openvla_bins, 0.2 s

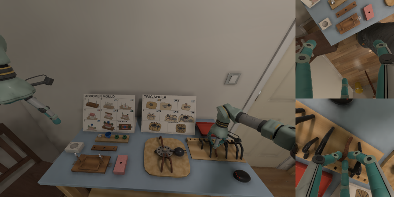R 422 292 623, -1 93 37, -100 -3 6, 15, tips 0 -16 146, 13 8 146, -12 8 146. L -395 76 339, 0 87 50, 100 1 -1, 142, tips 0 82 147, 71 -41 147, -71 -41 147. Base. Camera 631, 0 -87 -50

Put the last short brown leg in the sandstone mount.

128 123 125 128 128 128 0 128 128 128 128 128 128 128 128 128 128 128 128 128 128 128 255 128 128 128 128 128 128 128 128 128 128 128 128
